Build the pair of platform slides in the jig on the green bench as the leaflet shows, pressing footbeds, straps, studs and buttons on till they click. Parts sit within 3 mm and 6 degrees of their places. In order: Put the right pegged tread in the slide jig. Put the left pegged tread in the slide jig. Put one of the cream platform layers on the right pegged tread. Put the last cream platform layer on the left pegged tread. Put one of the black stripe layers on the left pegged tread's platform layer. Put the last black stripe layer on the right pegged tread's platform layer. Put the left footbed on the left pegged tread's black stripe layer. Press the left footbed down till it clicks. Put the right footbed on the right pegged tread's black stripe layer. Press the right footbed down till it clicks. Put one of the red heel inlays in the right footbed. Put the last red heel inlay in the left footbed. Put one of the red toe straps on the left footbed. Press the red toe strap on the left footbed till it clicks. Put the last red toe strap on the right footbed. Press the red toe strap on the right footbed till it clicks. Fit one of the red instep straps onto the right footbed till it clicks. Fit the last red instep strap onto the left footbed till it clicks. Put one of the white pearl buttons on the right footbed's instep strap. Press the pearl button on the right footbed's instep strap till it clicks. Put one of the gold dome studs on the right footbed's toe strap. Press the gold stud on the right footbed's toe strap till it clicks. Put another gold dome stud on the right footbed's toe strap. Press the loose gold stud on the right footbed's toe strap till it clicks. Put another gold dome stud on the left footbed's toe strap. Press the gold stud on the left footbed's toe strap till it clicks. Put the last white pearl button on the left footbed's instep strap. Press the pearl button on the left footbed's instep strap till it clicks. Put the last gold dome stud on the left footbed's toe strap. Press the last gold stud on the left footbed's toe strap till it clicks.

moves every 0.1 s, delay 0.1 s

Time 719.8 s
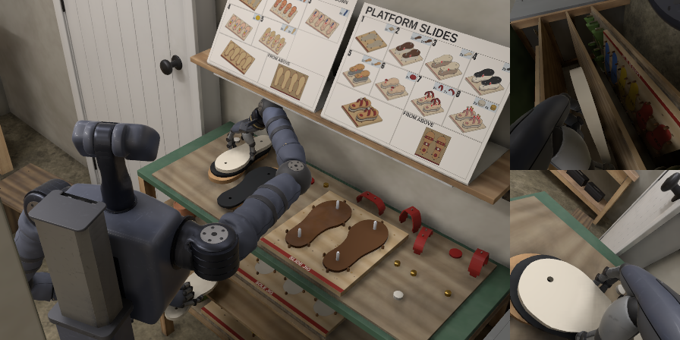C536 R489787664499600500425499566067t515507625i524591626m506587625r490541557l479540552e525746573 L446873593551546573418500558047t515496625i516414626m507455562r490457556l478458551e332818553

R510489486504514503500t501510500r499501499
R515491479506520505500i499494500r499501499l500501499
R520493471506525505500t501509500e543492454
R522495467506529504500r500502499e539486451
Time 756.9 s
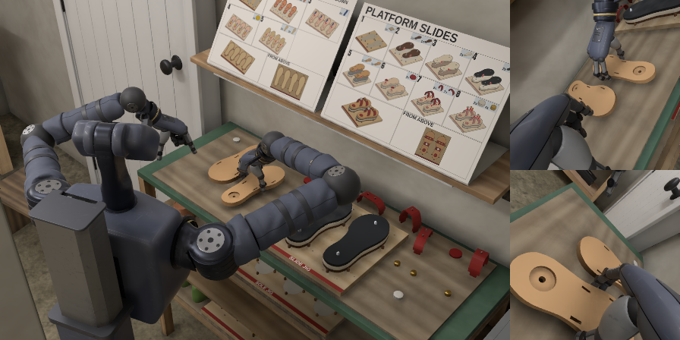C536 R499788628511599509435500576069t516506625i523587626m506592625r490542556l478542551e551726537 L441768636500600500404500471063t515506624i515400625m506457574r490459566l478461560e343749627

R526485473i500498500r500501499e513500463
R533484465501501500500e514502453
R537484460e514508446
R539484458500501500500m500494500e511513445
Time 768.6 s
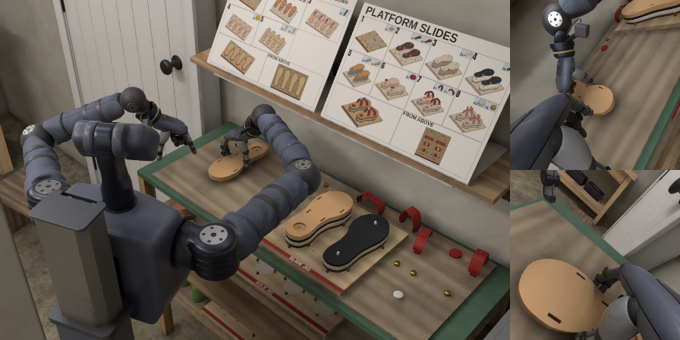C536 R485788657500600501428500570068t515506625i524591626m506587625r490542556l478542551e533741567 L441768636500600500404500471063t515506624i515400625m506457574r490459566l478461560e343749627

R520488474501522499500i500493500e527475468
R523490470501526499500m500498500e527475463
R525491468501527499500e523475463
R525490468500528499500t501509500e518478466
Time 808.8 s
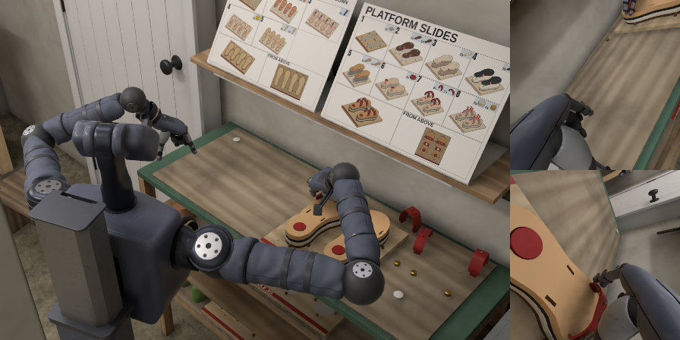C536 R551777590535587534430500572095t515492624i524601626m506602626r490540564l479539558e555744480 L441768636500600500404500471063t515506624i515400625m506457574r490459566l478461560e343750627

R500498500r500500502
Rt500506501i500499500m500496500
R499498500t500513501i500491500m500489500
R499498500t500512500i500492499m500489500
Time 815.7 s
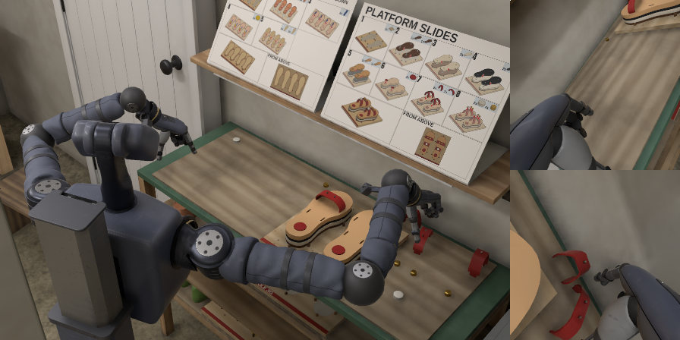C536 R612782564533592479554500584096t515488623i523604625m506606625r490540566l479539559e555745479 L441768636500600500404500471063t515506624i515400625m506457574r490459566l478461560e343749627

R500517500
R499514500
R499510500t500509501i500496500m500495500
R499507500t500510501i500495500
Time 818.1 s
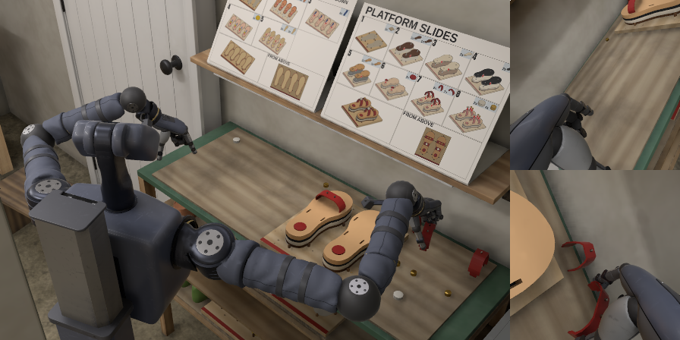C536 R610779558538592487536498593083t515500624i523600626m506597625r490541557l479540552e551749470 L441768636500600500404500471063t515506624i515400625m506457574r490459566l478461560e343749627

R468481503501471500500
R467484505501469500500e496508494
R466488507500468501500r500502499l500501499e499506499
R465491508499468501500
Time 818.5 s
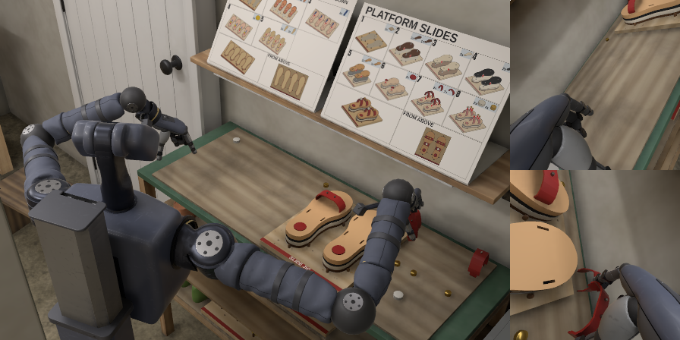C536 R596772560540591506492497600083t515500624i523600626m506597625r490542556l478541551e549752466 L441768636500600500404500471063t515506624i515400625m506457574r490459566l478461560e343749627

R465494508499468500500
R465498508500469499500
R469502507499471499500
R475504506498475500500
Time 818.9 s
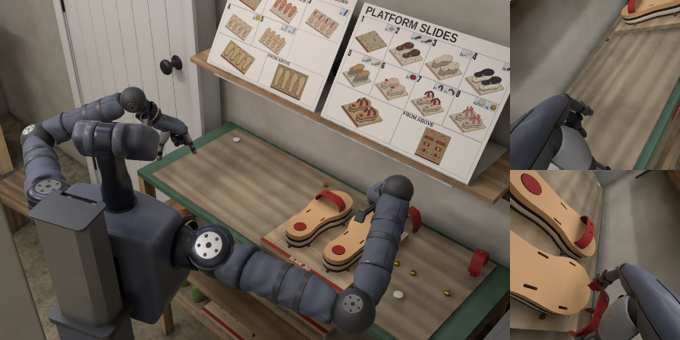C536 R581770564535591523448498586083t515500624i523600626m506597625r490543555l478542550e549752467 L441768636500600500404500471063t515506624i515400625m506457574r490459566l478461560e343749627

R484505505498482501500
R490505504499488501500
R495503502499494501500
hold
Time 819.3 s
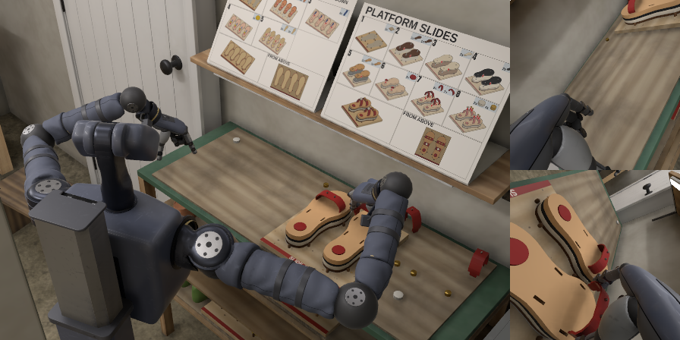C536 R574771566528592529429500570083t515500624i523600626m506597625r490543555l478542550e551750470 L441768636500600500404500471063t515506624i515400625m506457574r490459566l478461560e343749627

hold
R501501500
R502503500500499500500
R502504500
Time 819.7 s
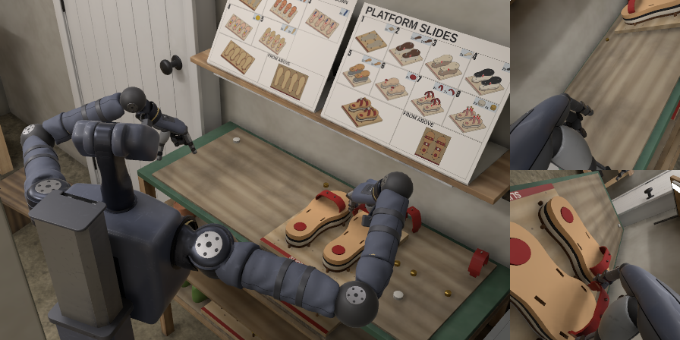C536 R575772566528592529428500570083t515500624i523600626m506597625r490543555l478542550e551750470 L441768636500600500404500471063t515506624i515400625m506457574r490459566l478461560e343749627

R501505500
R500505500
R500505500
R500505500
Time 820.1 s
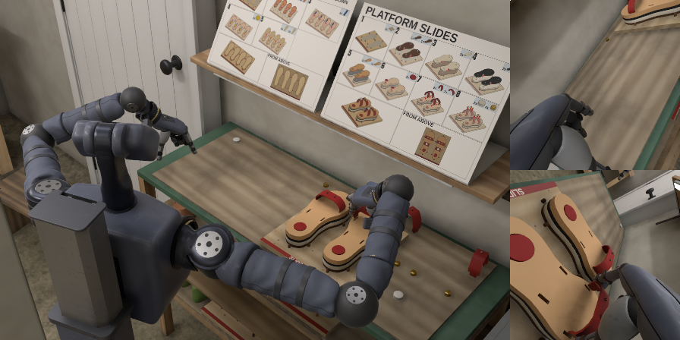C536 R575774567527592529428500569083t515500624i523600626m506597625r490543555l478542550e551750470 L441768636500600500404500471063t515506624i515400625m506457574r490459566l478461560e343749627

R500505500
R500505499
R500507499
R501507500
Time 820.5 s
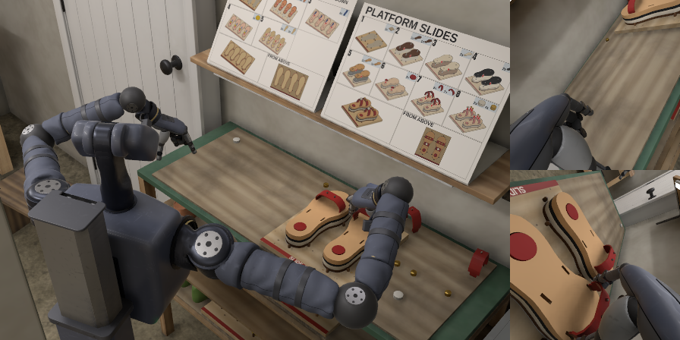C536 R575775567528591529428500569084t513500624i523600626m506597625r490543555l478542550e550750469 L441768636500600500404500471063t515506624i515400625m506457574r490459566l478461560e343749627

R501507500
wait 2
R501504500499500501500
R501501500t503513501i500496501
R501497500
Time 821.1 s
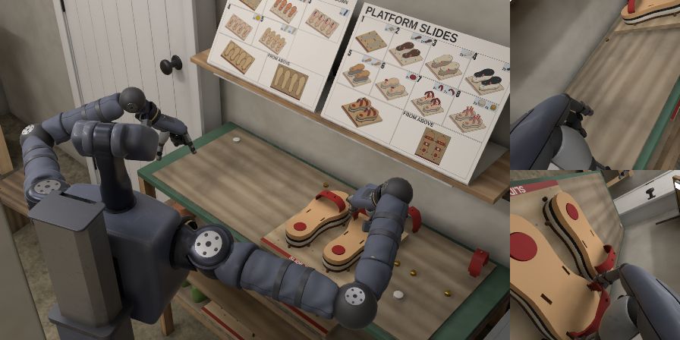C536 R575775566527592529428499570084t513500624i523600626m506597625r490543555l478542550e550750469 L441768636500600500404500471063t515506624i515400625m506457574r490459566l478461560e343749627

R501493500
R500491500
R499492500
R500495500
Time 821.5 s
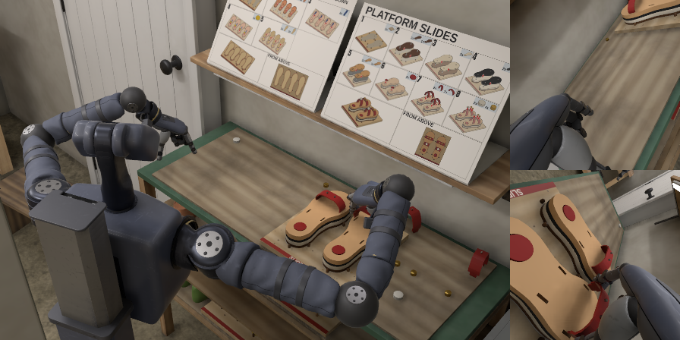C536 R575773566527592529428499570083t516500624i523599626m506596625r490543555l478542550e551749470 L441768636500600500404500471063t515506624i515400625m506457574r490459566l478461560e343749627

hold
Rt499513501
hold
hold
R499503500501499499500
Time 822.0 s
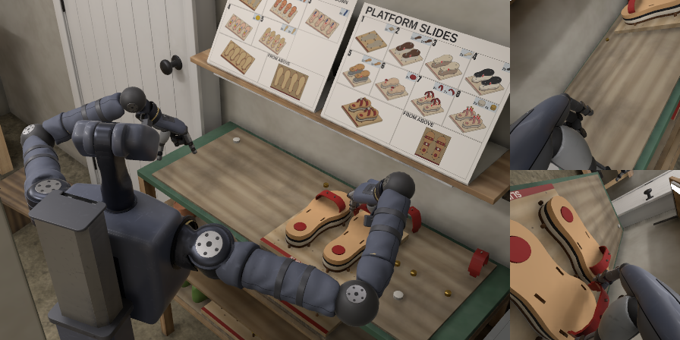C536 R575772566527592529428499570083t515500625i523599626m506596625r490543555l478542550e551749470 L441768636500600500404500471063t515506624i515400625m506457574r490459566l478461560e343749627

R499506499502499498500
R500507499
R500506499
R500505500
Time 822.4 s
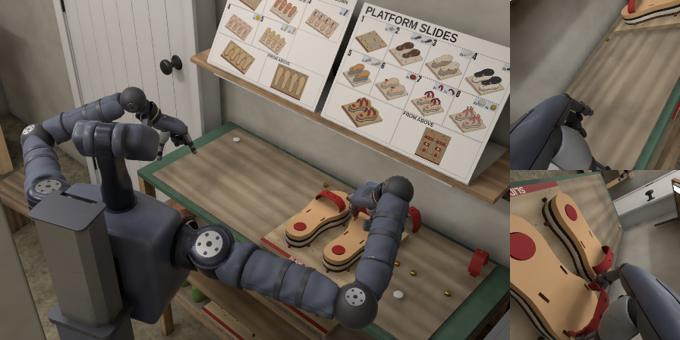C536 R575774566528591531428499569083t515500625i523599626m506596625r490543555l478542550e550750469 L441768636500600500404500471063t515506624i515400625m506457574r490459566l478461560e343749627

R500505500
R500506500
R500506500
R500506500
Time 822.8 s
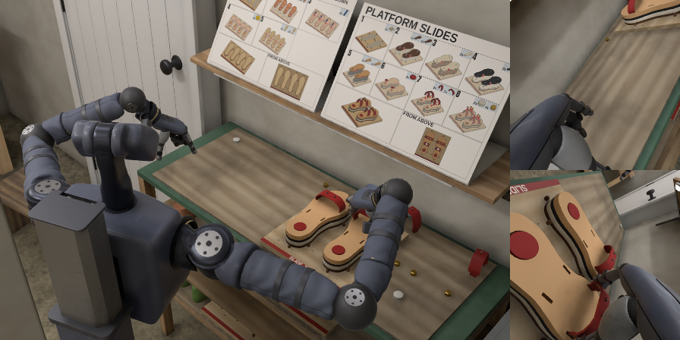C536 R575775566529591531428500569084t513499624i523599626m506596625r490543555l478542550e550750468 L441768636500600500404500471063t515506624i515400625m506457574r490459566l478461560e343749627

hold
hold
hold
R502502501
R502499501t503513501m500492501
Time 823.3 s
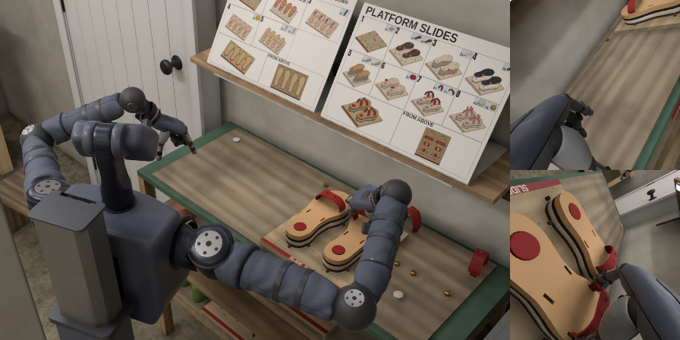C536 R574776566529591531428500569084t513499624i523599626m506596625r490543555l478542550e550750468 L441768636500600500404500471063t515506624i515400625m506457574r490459566l478461560e343749627

R501495501
R500492500
R500490500
R500491500
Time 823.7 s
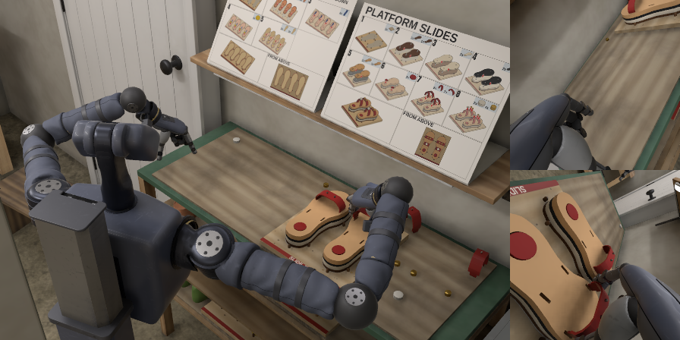C536 R575773566528591530427500569083t516499625i523599626m506596626r490543555l478542550e550750469 L441768636500600500404500471063t515506624i515400625m506457574r490459566l478461560e343749627

hold
Rt499513500
hold
hold
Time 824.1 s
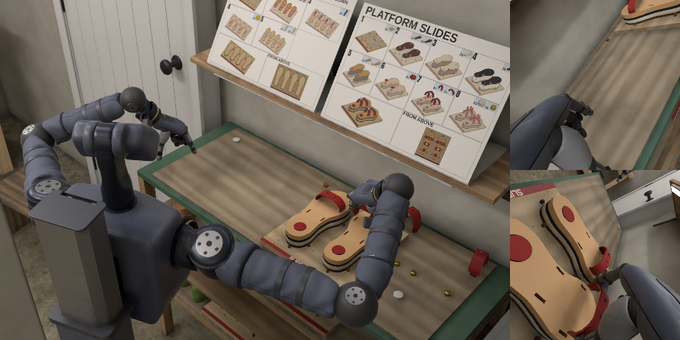C536 R575772566528591531427499569083t515500624i523599626m506596626r490543555l478542550e550750469 L441768636500600500404500471063t515506624i515400625m506457574r490459566l478461560e343749627

R499500499501500499500e498506498
R499501497502501499500
R499503497
R500505499
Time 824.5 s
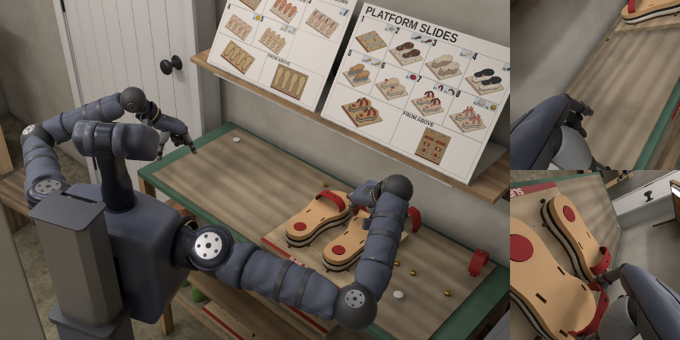C536 R575772566529590532428499570083t515500624i523599626m506596626r490543555l478542550e550752468 L441768636500600500404500471063t515506624i515400625m506457574r490459566l478461560e343749627

R500505500
R500505500
R500505500
R500505500
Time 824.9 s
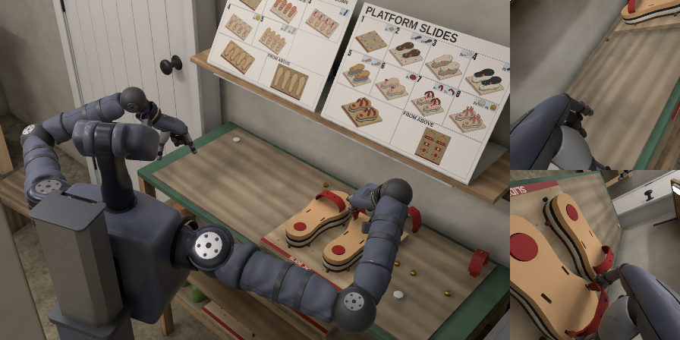C536 R575774566529590532428499570083t515500624i523599626m506596626r490543555l478542550e549752467 L441768636500600500404500471063t515506624i515400625m506457574r490459566l478461560e343749627

R500505500
R500505500
R499504500
hold
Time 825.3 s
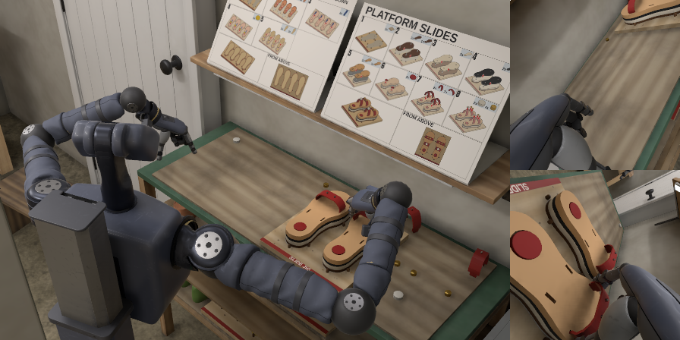C536 R575776566529590532428499569083t515500624i523599626m506596626r490543555l478542550e549752467 L441768636500600500404500471063t515506624i515400625m506457574r490459566l478461560e343749627

R500500500
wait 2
Rt499509501i500497501m500494500
Rt500503500i500499500m500498500
Rt500499500i500501500m500501500
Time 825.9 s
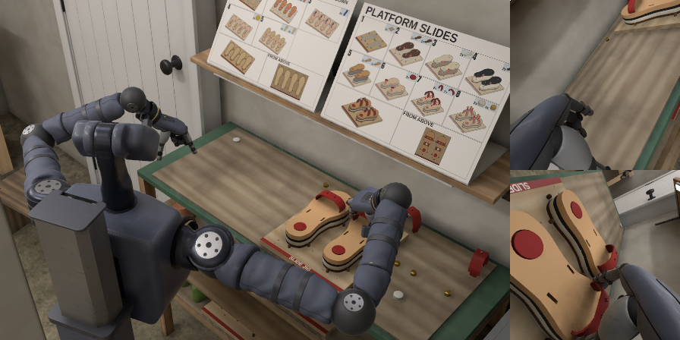C536 R575777566529590532428499569084t515499624i523600626m506596626r490543555l478542550e549752467 L441768636500600500404500471063t515506624i515400625m506457574r490459566l478461560e343749627

Rt500498500i500502499m500502500
Rt500497500m500504500
Rt500497500m500505500
Rt500493500i500504499m500503500r500498504l500498504
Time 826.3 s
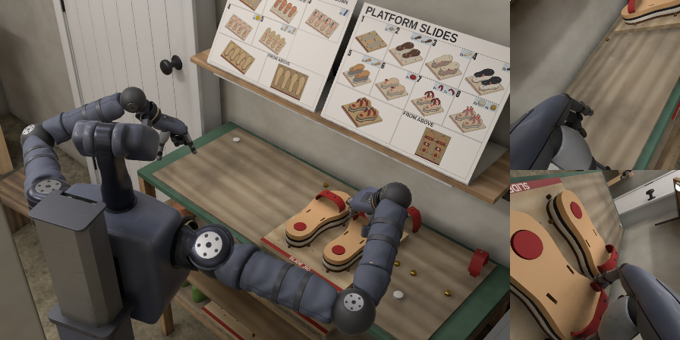C536 R574777566529590532428499569089t515496624i523600626m506599626r490543555l478542550e549752467 L441768636500600500404500471063t515506624i515400625m506457574r490459566l478461560e343749627

Rt500495500i501506498m500502500l500499503
Ri501508497r500498507l501498506
Rt501501500i501504498r500499504l501499503
Ri500503499l500500502
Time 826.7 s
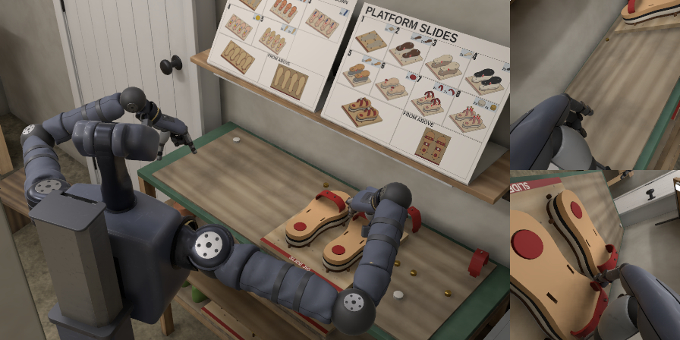C536 R575777566529590532428499569096t514491624i524603625m506602626r490541561l478540555e549752467 L441768636500600500404500471063t515506624i515400625m506457574r490459566l478461560e343749627

Ri500501500r500500502l500500502
Ri500499500r500500502
R500499500r500500502
R500498500t500506500i500496500m500497499r500499503l501500502
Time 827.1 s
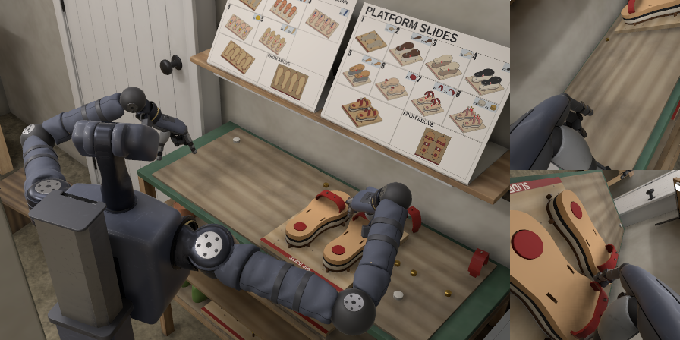C536 R575777566529590532428499570096t515492624i524602625m506602626r490541564l478539558e549752467 L441768636500600500404500471063t515506624i515400625m506457574r490459566l478461560e343749627

R500497500t500514501i500490500m500489500
Rt500514501i500488500m500489500
Rt500511500i500498500m500488500
R500499499t500506501i500496501m500499500r500500499
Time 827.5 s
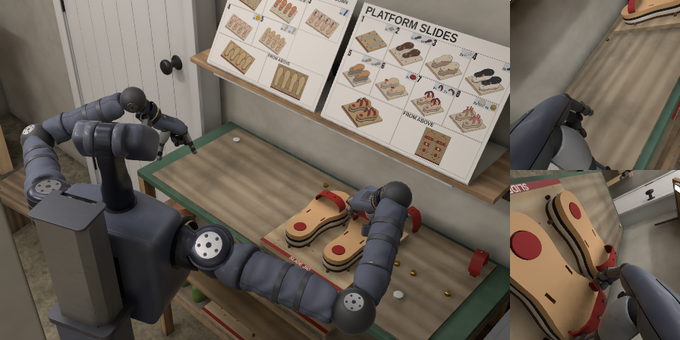C536 R575776566529590532428499569080t515500624i524596625m506594626r490540566l479539559e549752467 L441768636500600500404500471063t515506624i515400625m506457574r490459566l478461560e343749627

Rt500521500i499489502m500493500r500500497l500500498
Rt501535498i499481502m500486499
Rt502538496i499479501m500482498r500500497l501500497
Rt502537495i499478501m500482498r500500497
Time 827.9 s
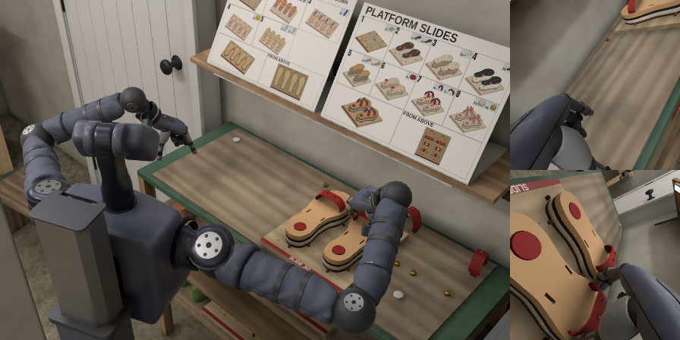C536 R575776566529590532428499570077t515503625i524596626m506593626r490540564l479539558e549752467 L441768636500600500404500471063t515506624i515400625m506457574r490459566l478461560e343749627

R500502500r500500497l501501498
R500503500r500500497l500500498
R500506500r500500497l500500498
R500509500
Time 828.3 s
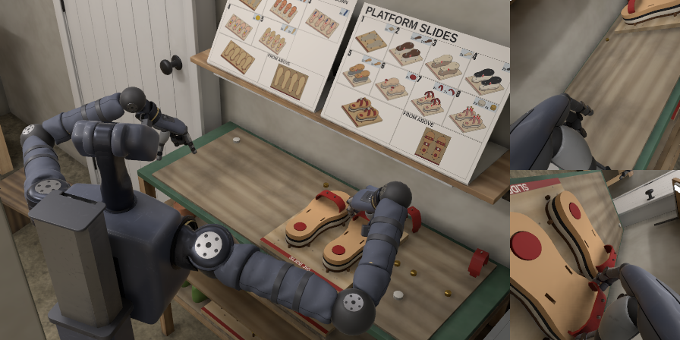C536 R575776566530590532428499570076t514503625i523596626m506593626r490540560l479540554e549752467 L441768636500600500404500471063t515506624i515400625m506457574r490459566l478461560e343749627

R500512500t504537496r500501497l500501498
R501515500
R501517500t504538495i499480500l500501498
R501518500
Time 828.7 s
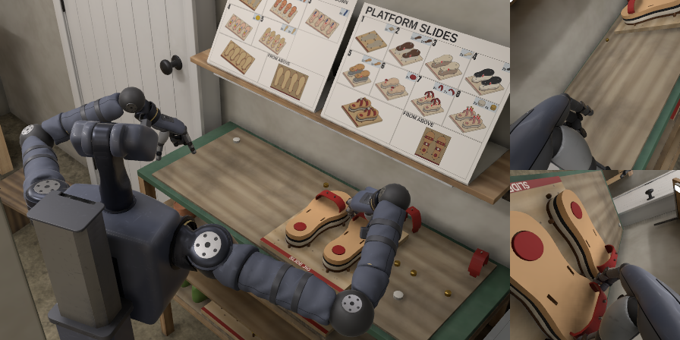C536 R574777566531589533429499570077t511502624i523596625m505593625r490540558l479541552e548753466 L440768636500600500404500471063t515506624i515400625m506457574r490459566l478461560e343749627

R502518500i500480501r500501499l500501499
R503516500
R503511500
R503506500r499501499l500500499
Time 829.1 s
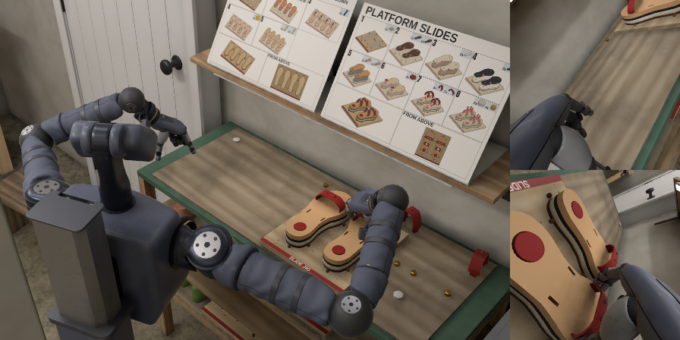C536 R574777565531589533429499570077t510502624i522596625m505593625r490541557l478542551e548753466 L440768636500600500404500471063t515506624i515400625m506457574r490459566l478461560e343749627

R503502501
R502499500t504529498i500485501m500487499
R501498500t500509501i499495501m499496500r501500500l500500501
Rt498498500i499501500m499501500
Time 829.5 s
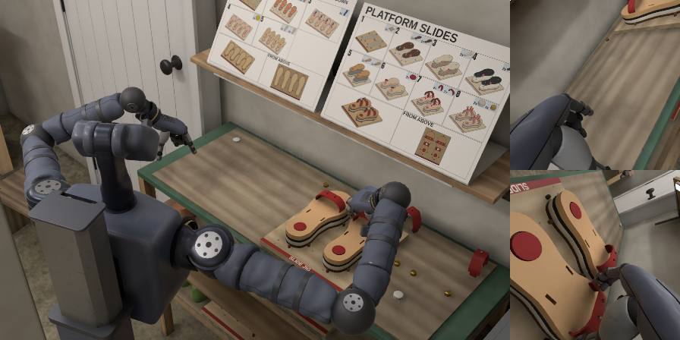C536 R574776566530590531428499570077t513503624i523596625m506593625r490542556l478542551e549752467 L441768636500600500404500471063t515506624i515400625m506457574r490459566l478461560e343749627

Rt498497500i499502500m499502500
Rt498497499i500503500m500503500
Rt499496499i500504500m500504500
Rt501489499i500507499m501509500r500498503l501498502
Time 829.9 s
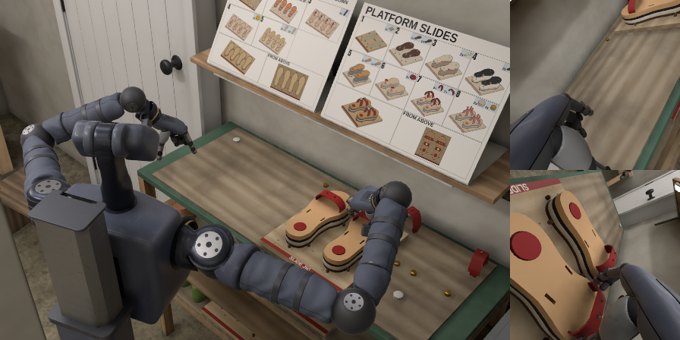C536 R575776566529590532428499570084t511499624i523600625m505596626r491542556l478542552e549752467 L441768636500600500404500471063t515506624i515400625m506457574r490459566l478461560e343749627

Rt502491500i501505499m501507500r499499506l500499503
Rt503494500i501501500r499499505l501498506
hold
Rr500500502l500500503
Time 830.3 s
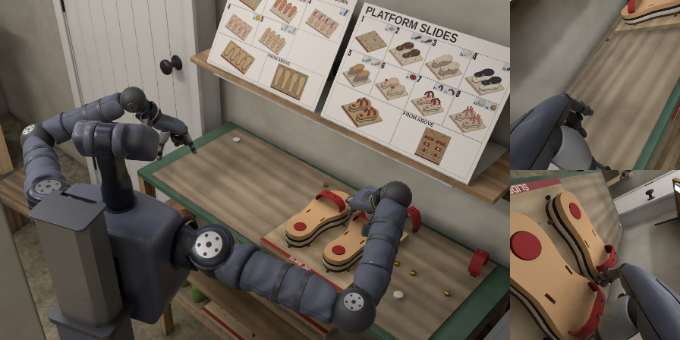C536 R575776566529590532428499569096t514490624i524604625m506603626r490540562l479539557e549752467 L441768636500600500404500471063t515506624i515400625m506457574r490459566l478461560e343749627

R500499500t501500500r500500502l500500502
Rr500500502
Rr500500502
R500499500r500500502l501500501
R500494500500501500500r500500502
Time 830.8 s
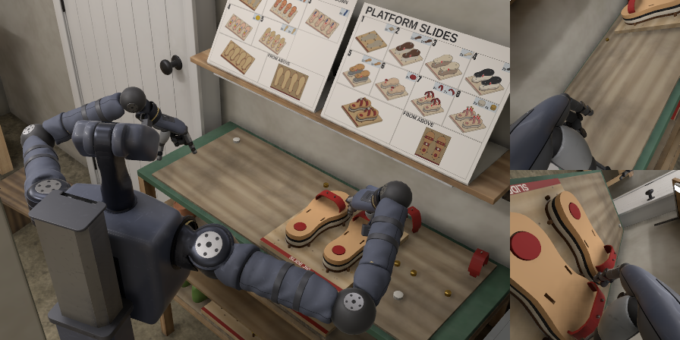C536 R575776566529590532428499569096t515490624i524603625m506603626r490540564l478539559e549752467 L441768636500600500404500471063t515506624i515400625m506457574r490459566l478461560e343749627

R501489500500502500500
R502486501501505501500
R505484501502508501500t500507501i500496500m500496500
R510485500502513501500t500515501i500488500m500489500
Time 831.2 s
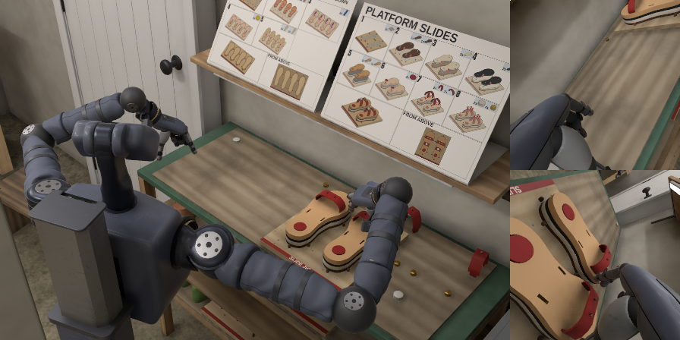C536 R575771566530590531432497573096t515490624i524603625m506603626r490540566l479539560e549751468 L441768636500600500404500471063t515506624i515400625m506457574r490459566l478461560e343749627

R517488498502518501500i500488500m500489500
R526495494502523501500t500506500i500493500m500494500
R533501490501525501500t500508500i500496500m500495499r500500499l500500499e497506496
R538507487499527501500t500501500m500497500r500500501l500499500
